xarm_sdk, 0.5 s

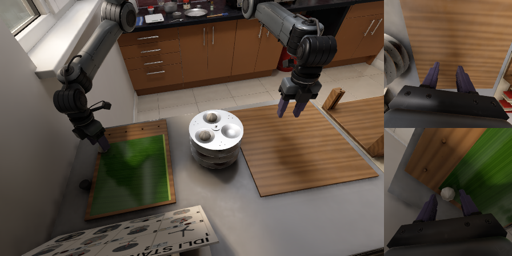R 257 -433 49, 0 0 -100, 66 75 0, 54. L 369 238 151, 0 1 -100, 24 97 0, 42. Base. Camera 755 -148 587, -67 10 -74, 20 98 -5
right.set_servo_cartesian([256.7, -432.8, 48.9, -179.8, 0.1, 138.7])
right.set_gripper_position(492)
left.set_servo_cartesian([369.2, 238.1, 151.0, 179.7, -0.2, 166.2])
left.set_gripper_position(380)
base.move(0.0, 0.0, 0.0)

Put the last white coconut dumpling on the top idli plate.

right.set_servo_cartesian([256.6, -432.7, 28.5, -179.9, 0.2, 138.7])
right.set_gripper_position(284)
left.set_servo_cartesian([369.3, 238.0, 151.0, 179.8, -0.2, 166.2])
base.move(0.1, 0.0, 0.0)
